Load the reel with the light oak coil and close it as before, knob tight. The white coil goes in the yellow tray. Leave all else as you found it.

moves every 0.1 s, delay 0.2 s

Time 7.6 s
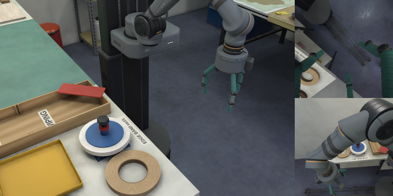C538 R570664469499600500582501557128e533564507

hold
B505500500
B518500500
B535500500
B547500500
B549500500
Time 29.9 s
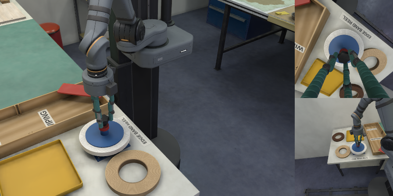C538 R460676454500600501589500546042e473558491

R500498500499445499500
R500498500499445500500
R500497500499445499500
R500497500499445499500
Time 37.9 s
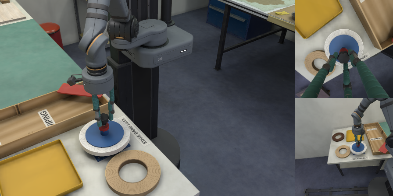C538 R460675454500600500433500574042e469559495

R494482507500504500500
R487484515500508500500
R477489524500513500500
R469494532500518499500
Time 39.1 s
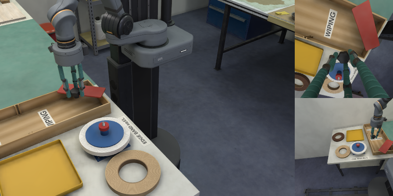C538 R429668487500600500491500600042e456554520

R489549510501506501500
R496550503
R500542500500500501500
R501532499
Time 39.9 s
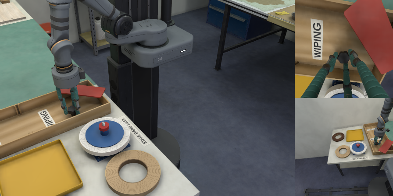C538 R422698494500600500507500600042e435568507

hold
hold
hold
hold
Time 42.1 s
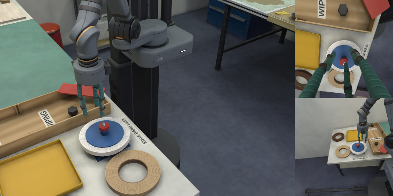C538 R454672461499600501507499600055e467556501

R510522490
R503519496
R501513499499500500467
R500507500
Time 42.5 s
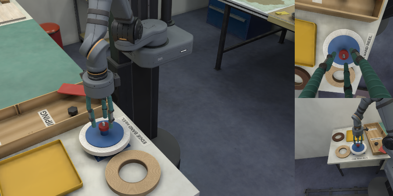C538 R460680454500600501506499600055e471559490

R500503501
hold
hold
R500500500
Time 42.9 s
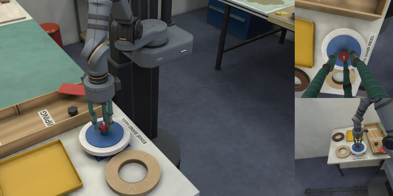C538 R460683454500600500506500600038e470561488

hold
hold
hold
R500493500
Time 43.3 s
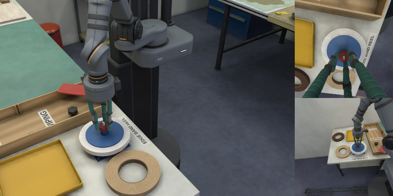C538 R460683454500600500506500600035e470561488

R500485500
R500478500
R499475501
R492477504
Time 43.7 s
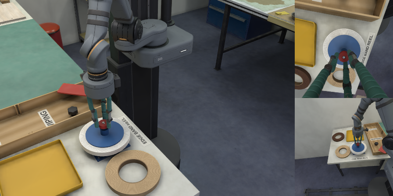C538 R460679454500600499506501600034e471560490

R484483509
R473489515
R463494519
R457497523
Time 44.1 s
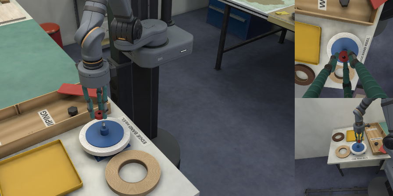C538 R456670457500600499506501600034e471556498

R455499524
R455500525
R455501524
R454501524
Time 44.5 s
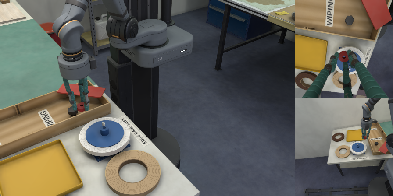C538 R438668467501600499506501600034e461556505

R454502525
R457509524
R460518521
R470532515
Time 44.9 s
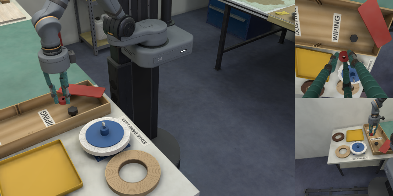C538 R421669476501600500506500600034e450558510

R480542510
R490547505
R497546501
R500539500
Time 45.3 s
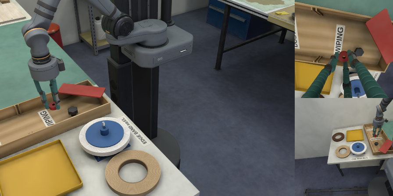C538 R407684483501600500506500600034e437565509

R501529499
R501519499
R501512500500500500520
R501505500
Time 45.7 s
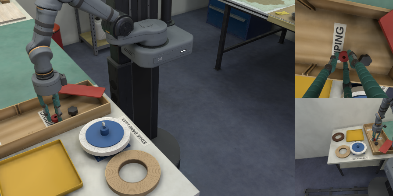C538 R406699484501600500506500600034e429574503

hold
R500500499
hold
hold
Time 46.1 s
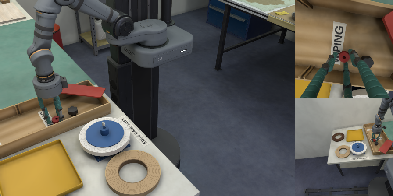C538 R406701483501600500506500600049e428576502

hold
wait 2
R500494500
R500485500
R500472500
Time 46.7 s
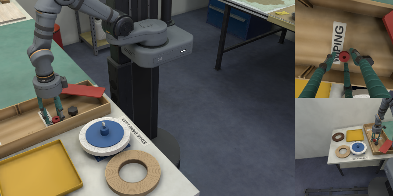C538 R406701483501600500506500600055e428576502

R501462500
R505454498
R512453494
R524460487
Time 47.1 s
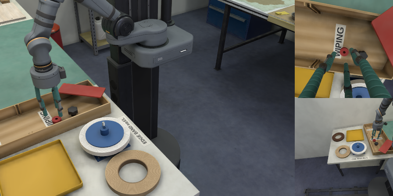C538 R407688483500600499506501600055e433569506

R535470481
R543484477
R546494475
R548499474
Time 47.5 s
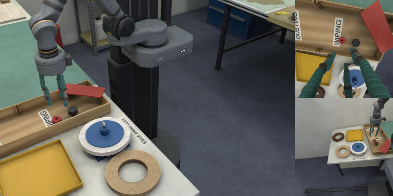C538 R415673478500600499506501600055e447559510

R548500475
R548500475
R546501475
R544503475
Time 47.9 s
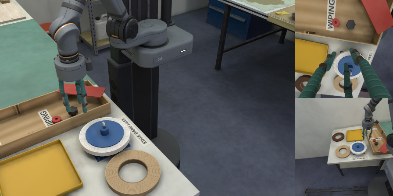C538 R438672466500600500506500600055e459557504

R541507478
R533514483
R521522488
R510528494
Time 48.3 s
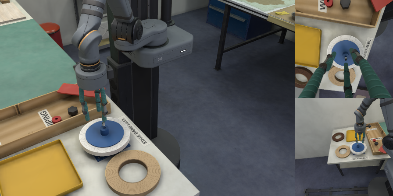C538 R456674456500600500506500600055e469557496

R503529498
R500523500
R499515500499500500461
R499507501
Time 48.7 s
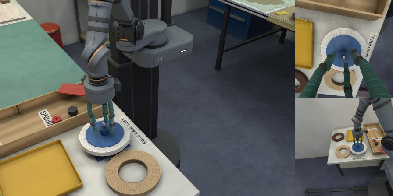C538 R461685454500600500506500600055e470562486

R499503500
hold
hold
hold
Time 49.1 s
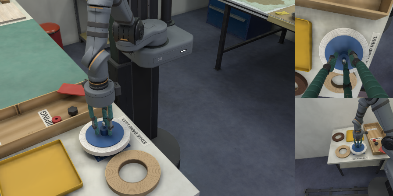C538 R460688454500600500506500600040e469564483

hold
R500492501
R500484501
R500475500
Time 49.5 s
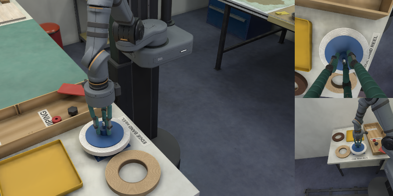C538 R460688454500600500506500600030e469564483

R500470500
R501468500
R499469501
R491475503
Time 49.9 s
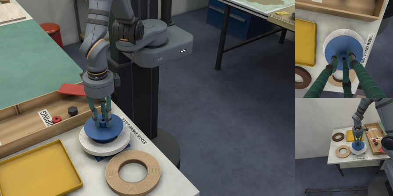C538 R460677454500600499506501600029e471559490

R480482505
R466488509
R455493513
R449497515
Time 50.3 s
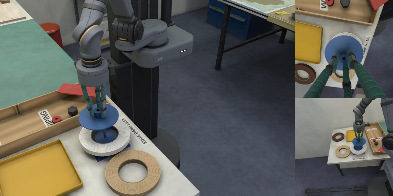C538 R455668456500600500506500600029e471556498

R447499515
R446500515
R446500516
R447499516
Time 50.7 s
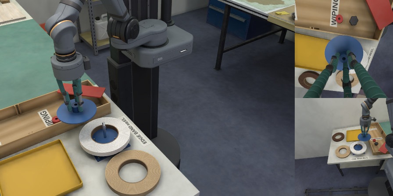C538 R433667462501600500506500600029e460557502

R447499516
R446499515
R446500515
R448504515
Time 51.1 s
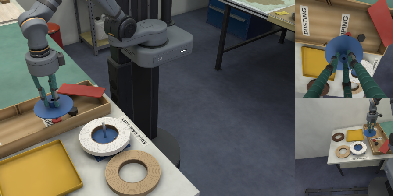C538 R413667468501600500506500600029e447561504

R450511514
R458525512
R468539509
R483548504
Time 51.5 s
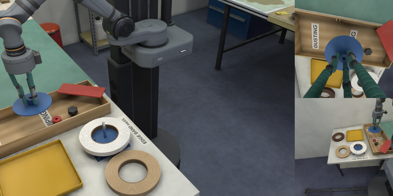C538 R391669474501600500506500600029e432569506

R494550501
R499543500
R501534499
R502523499
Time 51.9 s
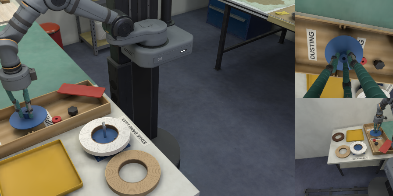C538 R381691477501600500506500600029e422581504

R502514499500500500525
hold
R500500500
hold
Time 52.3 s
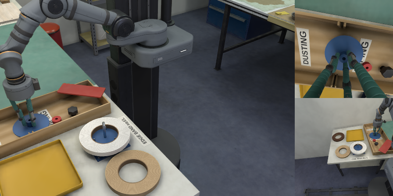C538 R382699477500600500506500600031e419587502

hold
hold
hold
hold
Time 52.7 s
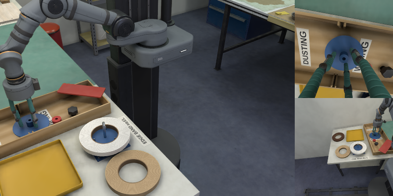C538 R382699477501600500506500600054e418587502

hold
R500494499
R500486499
R500473500
R503462501
R509455499
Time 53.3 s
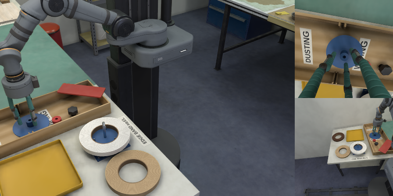C538 R382695477500600500506500600054e419585502

R519455497500500500520
R533465495
R544477494501499500500
R550490493
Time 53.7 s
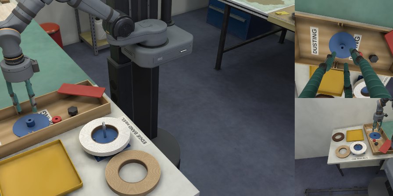C538 R387677476500600499506501600056e427574506

R553497493501499499500
R554500493
R553500493500499499500
R553500493500499499500
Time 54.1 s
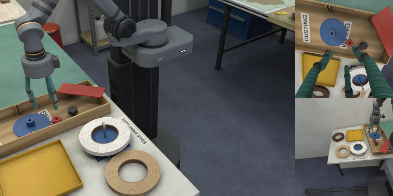C538 R408673473499600500505500600074e442563505

R553500493501499499500e527491499
R553500493501499499500e527492499
R552500493500499499500e528493497
R552500493500499499500
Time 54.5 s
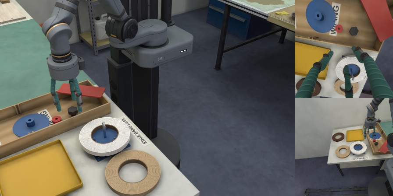C538 R431673470499600500503500600074e455558505

R553501493500499499500
R553501493500498499500
R553502493
R551507493
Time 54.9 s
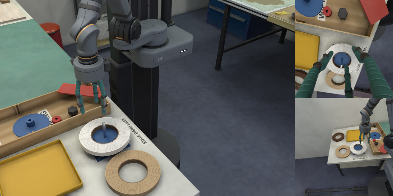C538 R454673467499600499502501600074e468555504

R547515493501499499500
R533528495
R518539497
R506538499
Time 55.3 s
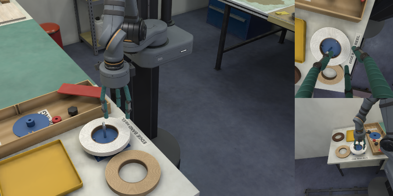C538 R474677464499600500500500600074e480554498

R500529500
R499520501
R499513501499500500468
R499508500
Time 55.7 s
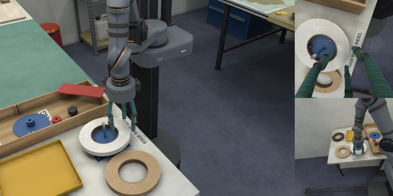C538 R477692464500600501500499600074e480561483

R500504499
hold
R500500500
hold
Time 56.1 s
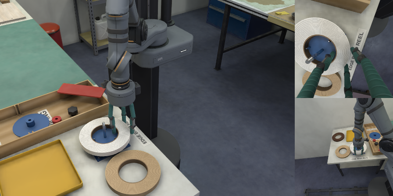C538 R477695464500600500500500600059e480564479

hold
hold
hold
hold
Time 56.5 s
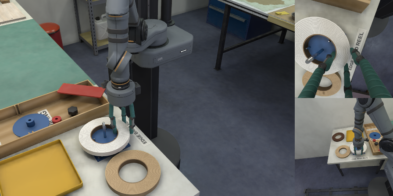C538 R477695464500600500500500600057e480564479

hold
R500493500
R500485500
R499472499
